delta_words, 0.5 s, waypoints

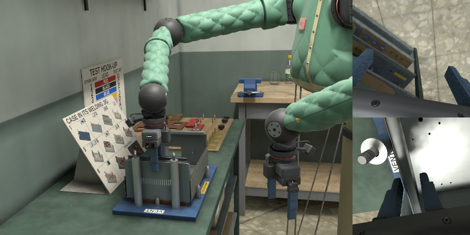R -76 440 1158, 1 100 -4, 25 4 97, 27. L 253 481 961, 0 100 0, 18 0 -98, 110. Base. Camera 583, -1 24 97, 100 4 0

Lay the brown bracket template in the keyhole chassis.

R up 26 away 2 tipaway 0 L right 0 tipaway 0 B500500500
